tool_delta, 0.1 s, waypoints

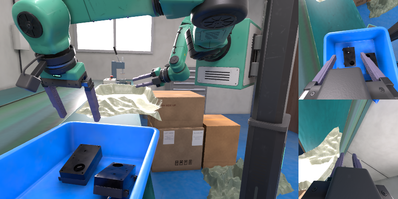R -59 101 928, -88 27 38, -39 -88 -28, 26. L -170 131 450, 5 87 49, 99 3 -16, 80. Camera 302, 0 20 98, 100 -2 0

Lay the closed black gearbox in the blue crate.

R501500500500500500500 L507499493500501500500
